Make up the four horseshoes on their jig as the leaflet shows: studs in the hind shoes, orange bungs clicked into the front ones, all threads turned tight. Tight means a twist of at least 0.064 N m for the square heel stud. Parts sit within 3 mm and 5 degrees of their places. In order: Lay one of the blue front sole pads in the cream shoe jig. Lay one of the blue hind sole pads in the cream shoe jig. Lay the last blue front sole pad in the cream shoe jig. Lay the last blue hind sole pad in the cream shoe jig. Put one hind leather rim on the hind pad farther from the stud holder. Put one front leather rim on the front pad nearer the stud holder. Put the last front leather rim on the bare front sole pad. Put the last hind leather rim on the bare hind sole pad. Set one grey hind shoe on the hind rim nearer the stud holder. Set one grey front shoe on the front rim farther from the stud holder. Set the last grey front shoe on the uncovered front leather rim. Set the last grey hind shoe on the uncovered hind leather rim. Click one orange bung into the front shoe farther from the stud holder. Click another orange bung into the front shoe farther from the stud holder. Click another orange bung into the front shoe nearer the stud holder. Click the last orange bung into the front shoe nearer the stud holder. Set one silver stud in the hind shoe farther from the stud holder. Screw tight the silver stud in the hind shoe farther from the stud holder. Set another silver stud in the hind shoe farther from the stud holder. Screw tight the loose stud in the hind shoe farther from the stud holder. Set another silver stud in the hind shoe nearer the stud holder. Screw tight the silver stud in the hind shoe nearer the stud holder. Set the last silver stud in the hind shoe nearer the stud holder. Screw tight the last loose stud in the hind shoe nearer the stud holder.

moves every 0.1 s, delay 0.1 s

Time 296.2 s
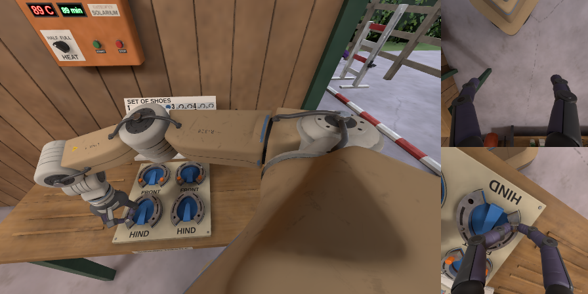C544 R421636306500600500406500466009t500487646i500512646e471547310 L400626205500600500510500401126t500574647i500427647e392531159 E444544

R503499500500555501500e499498501
R503499500500556501500
R502499500500552500500
R502499500500532500500
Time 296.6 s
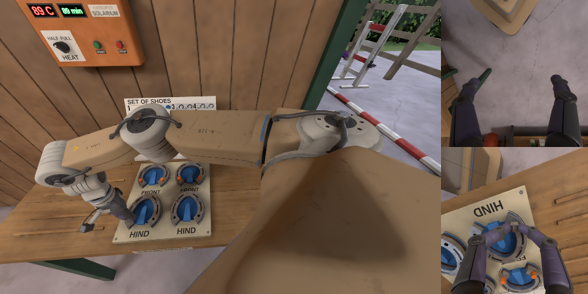C544 R421636306500600500412500547009t500487646i500512646e471548310 L400626205500600500510500401126t500574647i500427647e392531159 E444544

hold
hold
R503499500500500500500
hold
Rt500508497i500489496
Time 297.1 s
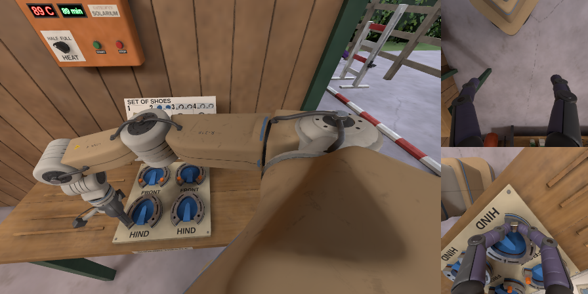C544 R421636306500600500423500563009t500487646i500512646e471548310 L400626205500600500510500401126t500574647i500427647e392531159 E444544

Rt500503499i500496499
Rt500499500i500501500
Rt500497500i500503500
Rt500495500i500505500
Rt500493500i500507500
Rt500495500
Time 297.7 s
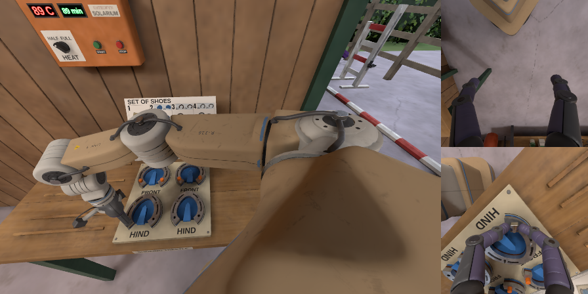C544 R421636306500600500422500563017t500482646i500516646e471548310 L400626205500600500510500401126t500574647i500427647e392531160 E444544

Rt500498500i500503500
R503498500500496500500
R503498500500476500500e499495500
R503498499500455500500
